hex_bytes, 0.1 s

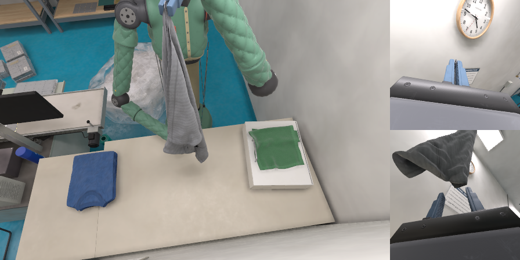R -127 1038 433, 4 -85 -53, -64 -43 64, 50. L -58 226 377, -24 0 -97, -97 0 24, 5. Base. Camera 1313, -3 89 46, 100 3 0

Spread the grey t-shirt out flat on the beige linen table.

8137ED84A79E8717508C3842801801800800800EF9800800800
